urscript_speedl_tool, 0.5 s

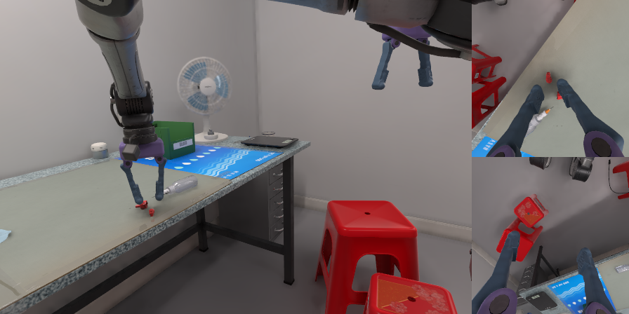R 359 18 628, 0 100 0, -98 0 -18, 100. L -205 228 582, 1 100 -2, -94 0 -35, 25. Camera 272, -1 25 97, 100 5 0

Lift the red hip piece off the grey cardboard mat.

speedl(in_tool([0.000, 0.000, 0.000, 0.00, 0.00, 0.00]), a=5) # right
rq_move(0) # right
speedl(in_tool([-0.001, 0.000, 0.033, -0.02, 0.00, 0.00]), a=5) # left
rq_move(190) # left
